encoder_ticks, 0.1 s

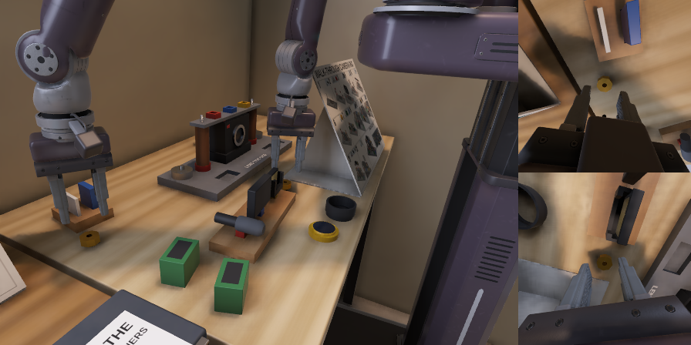R joints -53 39 57 74 -1 10 121, 264 82 63, 0 0 -100, 92 40 0, 42. L joints 28 70 18 61 0 32 -64, 490 414 65, 0 0 -100, -59 -81 0, 42. Torso joints 825. Base. Camera 86 725 331, 32 -86 -40, -93 -37 5
1443,2486,2695,2895,2037,2159,3420,42,2363,2839,2250,2737,2052,2411,1318,42,825,0,0,2048

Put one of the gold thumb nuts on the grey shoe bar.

1449,2514,2698,2878,2037,2146,3414,42,2363,2840,2250,2736,2052,2411,1318,42,825,0,0,2048
